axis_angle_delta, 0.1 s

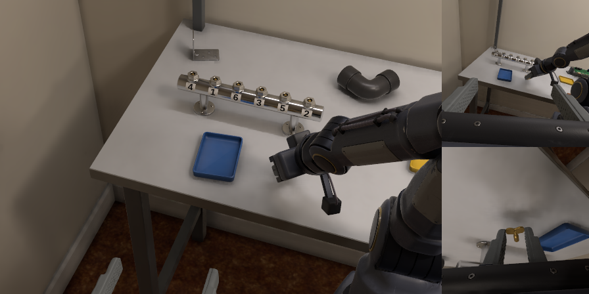R 287 -357 41, 38 -42 -82, 74 67 0, 27. L 360 47 255, 9 -98 -18, -99 -12 13, 110. Camera 185 394 894, 20 -65 -73, -95 -31 2

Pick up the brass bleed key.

right position: 0.1 -0.1 0.4; rotation: -0.47 0.39 0.79 2.2; gripper: 0.0
left position: 0.0 0.0 0.0
